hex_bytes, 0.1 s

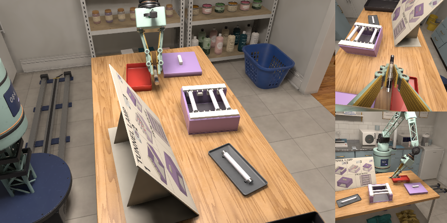R -55 592 994, 9 81 -58, -99 2 -12, 14. Camera 697, 0 64 77, 100 1 0

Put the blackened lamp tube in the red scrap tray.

7198BE7B9800800800FF9
